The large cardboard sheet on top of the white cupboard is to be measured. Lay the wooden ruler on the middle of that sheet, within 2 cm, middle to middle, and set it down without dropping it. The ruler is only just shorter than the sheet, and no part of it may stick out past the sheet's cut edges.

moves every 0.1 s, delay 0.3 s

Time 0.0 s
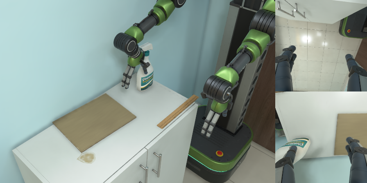C540 R502715530500600500432500426126t500425646i512574647m488574647e545628577 L583715455500600500568500574126t500575645i512426647m488426647e626628502

R501499501 L501499501
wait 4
R502498502
hold
hold
hold
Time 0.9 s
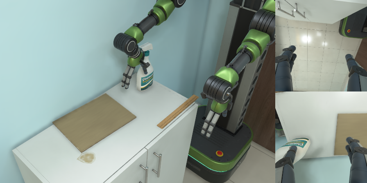C540 R502715530500600500432500426126t500425646i512574647m488574647e545628577 L583715455500600500568500574126t500575645i512426647m488426647e626628502

R501499501t500501500i500499500m500499500
R504499497499498501500t500509500i500491500m500491500
R507500492498495501500t500512500i500488500m500488500
R514501485497489502500t500511500i500489500m500489500
R521501479496485503500t500510499i500490499m500490499 L502498502
R530503473495480504500t500511500i500489500m500489500
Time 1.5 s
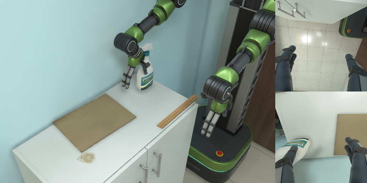C540 R502715530500600500433500426121t500430646i512568647m488568647e545629577 L583715455500600500568500574126t500575645i512426647m488426647e626628502

R536504471494476504500t500511500i500489500m500489500
R541506472495474504500t500512500i500488500m500488500
R544507474495473504500t500511498i500489497m500489497
R547508479496472503500t500511493i500489492m500489492
R549509483497472503500t500512487i500488486m500488486
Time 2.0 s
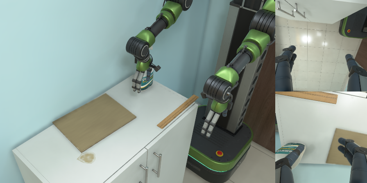C540 R512716520497600493453493412088t500447646i512552647m488552647e552631575 L583715455500600500568500574126t500575645i512426647m488426647e626629502

R550510488498472503500t500511487i500490489m500490489
R551512493499472502500t500508498i500495499m500495499
R552513498499472502500t500502497i500498497m500498497
R552514502500472501500t500504498i500497498m500497498
R552515507501472501500t500514493i500489495m500489495
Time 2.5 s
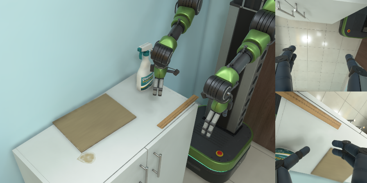C540 R530720511496599488489487401051t500465633i512533634m488533634e565637576 L583715455500600500568500574126t500575645i512426647m488426647e626629502

R551516512503472501500t500500499i500501500m500501500
R549517517503473501500t500507495i500493495m500493495
R547517521504473501500t500493499i500504498m500504498
R545517525505473501500
R543518528505474501500t500494501i500505501m500505501
